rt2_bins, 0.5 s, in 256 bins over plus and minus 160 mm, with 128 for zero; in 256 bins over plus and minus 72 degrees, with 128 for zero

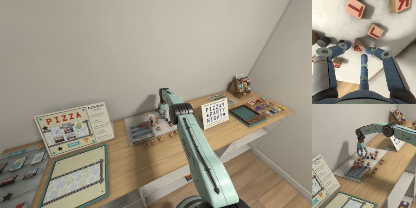R 693 -155 44, 5 -2 -100, 100 -6 5, 31, tips 0 -44 147, 11 6 146, -11 7 147. Base. Camera 49 177 736, 73 -30 -62, -38 -93 0

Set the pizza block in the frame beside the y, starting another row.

0 128 128 121 128 128 128 200 128 128 128 128 128 128 128 128 128 128 128 128
